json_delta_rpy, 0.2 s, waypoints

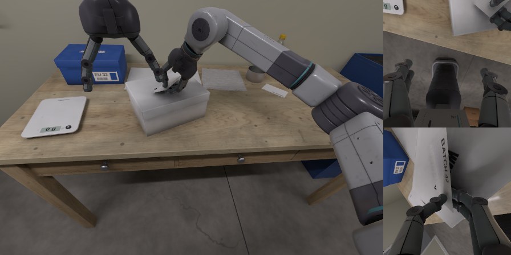R 708 -133 160, 37 35 -86, -63 -59 -51, 0, tips 0 -8 146, 12 9 147, -12 9 147. L 566 -9 277, 0 0 -100, 0 -100 0, 126, tips 0 75 145, 12 -74 147, -12 -74 147. Camera 211 -30 468, 65 -27 -71, -32 -95 8

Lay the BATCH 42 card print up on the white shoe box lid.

{"right": {"position": {"x": -1.3, "y": -0.7, "z": -6.5}, "rotation": {"roll": -6.3, "pitch": 6.4, "yaw": -0.9}, "grip": 0.07, "thumb": {"thumb_x": 0.0, "thumb_y": -7.0, "thumb_z": 0.0}, "index": {"index_x": 0.0, "index_y": 6.0, "index_z": 0.0}, "middle": {"middle_x": 0.0, "middle_y": 5.0, "middle_z": 0.0}}, "left": {"position": {"x": -0.4, "y": -0.7, "z": 0.3}, "rotation": {"roll": -0.1, "pitch": -0.1, "yaw": 0.0}}}
